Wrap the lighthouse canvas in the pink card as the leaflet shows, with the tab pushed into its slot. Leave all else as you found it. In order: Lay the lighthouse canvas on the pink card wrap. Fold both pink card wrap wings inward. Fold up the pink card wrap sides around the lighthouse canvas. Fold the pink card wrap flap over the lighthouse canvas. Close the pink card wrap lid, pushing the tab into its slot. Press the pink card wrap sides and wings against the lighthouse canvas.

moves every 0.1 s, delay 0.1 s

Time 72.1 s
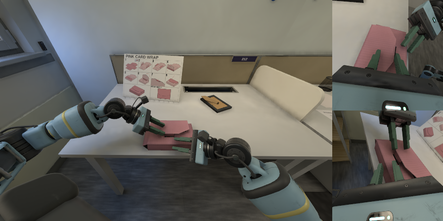C538 R510598321420543542520453586026e593597236 L498591335582557503503501400039e385573299

hold
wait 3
L500501500
L500503500
L500505500499500500500
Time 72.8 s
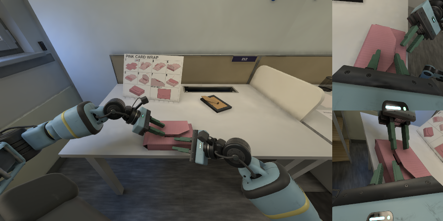C538 R510598321420543542520453586026e593597236 L498591335582557503503501400039e385573299

L501506500497500500500
L501507500
L500507500498500500500
L500506500
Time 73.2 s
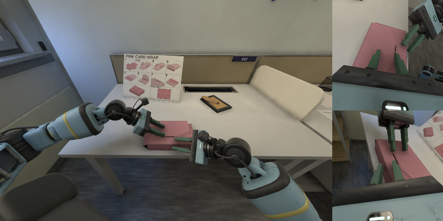C538 R510598321420543542520453586026e593597236 L498593335582557502503499400039e385573299

R500500500500500500500 L500500500500500501500
hold
hold
R500501500 L500501500499500500500
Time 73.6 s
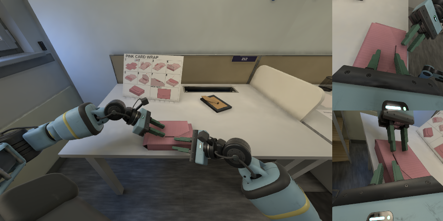C538 R510598321420543543520452586025e593597235 L498593335582557502503500400039e385573298

hold
hold
R500496499 L500498499499500501500
R500492499499500500497 L500495499499500501493
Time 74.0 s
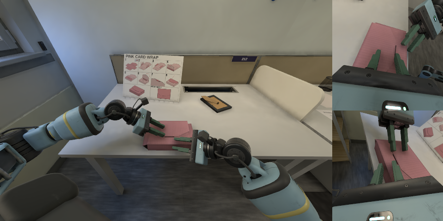C538 R510598321420543543520453586025e593597235 L498593335582557502503499400039e385573299

R502487501498501500500 L499492500
R504485503496502501494 L497491501500499500488
R508488510493505502500 L493493503501497500500
R511494517489508502494 L490496504501496500492
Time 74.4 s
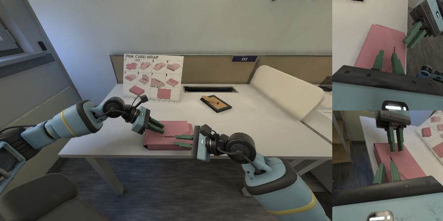C538 R511592322421544543523457587016e594594237 L497590335582558502504498400023e385572299

R513497520486510503500 L488499504500496500500
R515498521485510503497 L488499504500496500493
R515499521485510503500 L487499504500496500500
R515499521486510503495 L487499504500496500494
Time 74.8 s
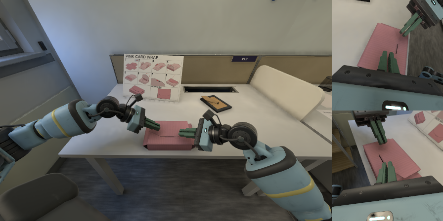C538 R517591330425550544537476590004e593590242 L492589337581558508510499401006e380569296

R515499521486510503500 L486499504501496500500
R516498519487509504500 L485500503501496499500
R523500512493506507500 L478501502501497495500
R529503506499504509500 L472503500501499491500
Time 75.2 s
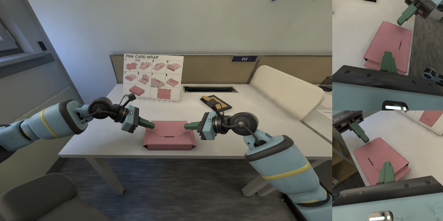C538 R524590338428554544550496587000e592585247 L485589338582556513516499401000e375565293

R529508501503502509500 L471506499501500490500
R526509499505500509500 L474509500502500490500
R520513498505500507500 L480513501502499492500
R510516499 L490516500
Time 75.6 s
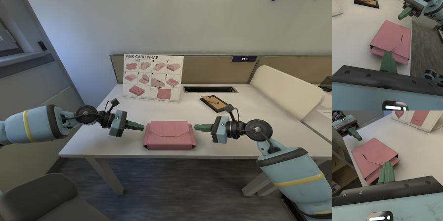C538 R536593339422542547552499585000e595590241 L473592338589544515517499401000e366556283

R503515500 L497514500500500498500
L500507500
L500502500
hold
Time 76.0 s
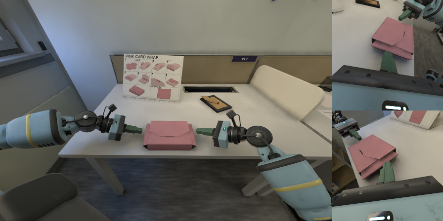C538 R537598338422540548552499585000e594593238 L472596338590541515517499401000e365556282

hold
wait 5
R496501499 L504500500
R492502499499500500500 L508500500
R489502499 L510499499
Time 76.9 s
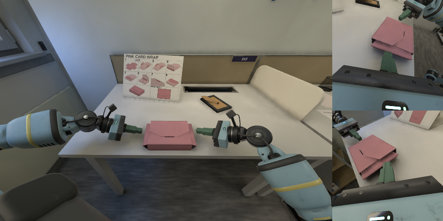C538 R537598338422540548552499585000e594593238 L472596338590541515517499401000e365557282

R488501499 L511499499
R488500499 L512498500
R489500500 L512499500
R489502500 L510501500
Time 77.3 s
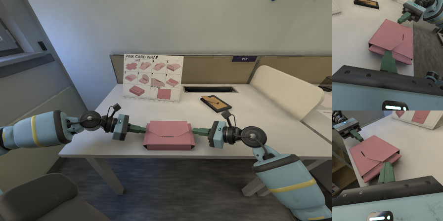C538 R532598338422540548552499585000e593594239 L477595338590541515517499401000e367560284

R491504500 L508503500
R494503500
hold
R497503500499499500500 L502503500
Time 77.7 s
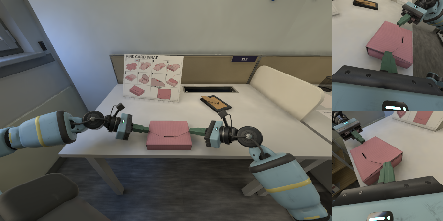C538 R529598338422540548552499585000e592594240 L480595338590541515517499401000e368562285

hold
hold
hold
hold
R501503500 L498503500
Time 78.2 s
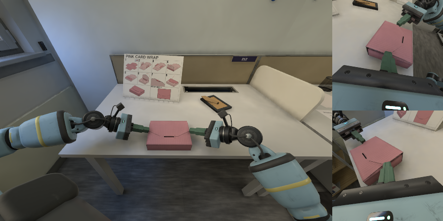C538 R529598338422540548552500585000e592594240 L480595338590541515517499401000e368562285

R505502500499500500510 L494502500500500500510
R512502500499500500506 L487502500500500501506
R518498500500500500534 L482498500500499501534
R521493498500500498500 L479493498500497502500
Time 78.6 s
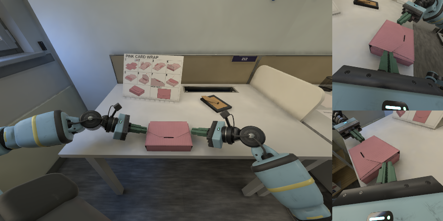C538 R532598338422540547552501585002e593593239 L476595338590542515517499401003e367560284

R521487494498499496540 L479487495499494503540
R521481491497499495540 L479479492498490506540
R520476489496498493540 L479474489498488508540
R520473487495498492539 L478472488498486508537
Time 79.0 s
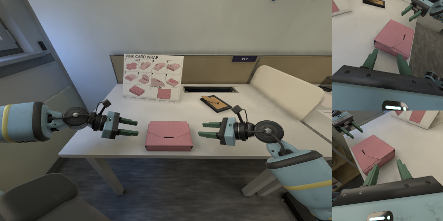C538 R542591335424546545551500586058e598589238 L467588335585548524528499404061e362542279

R519474488496498493500 L479473488497486508500
R515480491497499494500 L484478490498489507500
R510486494497499496500 L490486494498493505500
R504493497 L494494498499497502500
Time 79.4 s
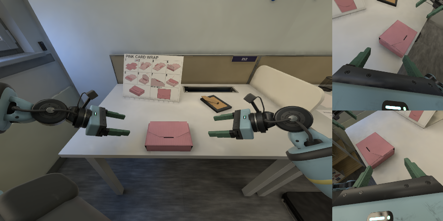C538 R549581331428556541549500587090e605580239 L460578331573557537545500411090e365510271

hold
L500500500
hold
hold
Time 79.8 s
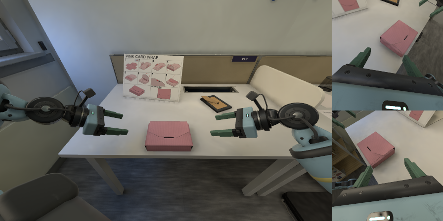C538 R549580330428557540549500587090e606578239 L459577330572558537546500411090e367506269

hold
hold
hold
hold
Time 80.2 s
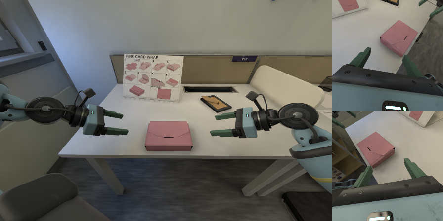C538 R549580330428557540549500587090e606578239 L459577330572558537546500411090e367506269

hold
hold
hold
hold
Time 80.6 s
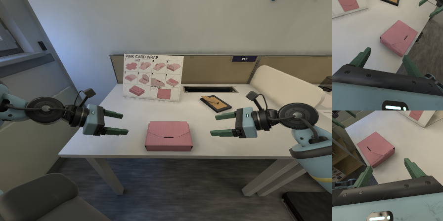C538 R549580330428557540549500587090e606578239 L459577330572558537546500411090e367506269

done
